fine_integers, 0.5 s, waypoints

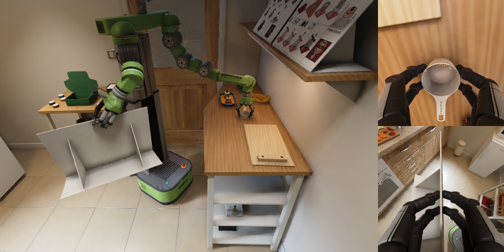R 363 -625 1236, -44 -53 -72, -87 45 20, 0, tips 18 -6 145, 18 8 146, -18 8 146, -18 -5 146. L 623 314 888, 0 0 -100, -94 -35 0, 56, tips 19 36 147, 18 -36 147, -18 -37 147, -18 37 147. Base. Camera 1091 -955 1662, -52 66 -55, 81 59 -5
36263,-62490,123575,13230,-20017,2732,0,1841,-561,14543,1842,764,14557,-1842,802,14567,-1842,-516,14569,62289,31377,88845,-25791,17910,5,5601,1876,3608,14656,1842,-3593,14672,-1842,-3710,14665,-1842,3699,14663,0,0,0

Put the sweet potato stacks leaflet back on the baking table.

36277,-62457,123650,13219,-19999,2738,0,1844,656,13930,1942,-1624,13160,-1842,-1500,13262,-1742,1294,13661,62287,31389,88823,-25792,17909,7,7293,1878,4587,14655,1842,-4560,14667,-1842,-4685,14660,-1842,4673,14658,-14,9,0
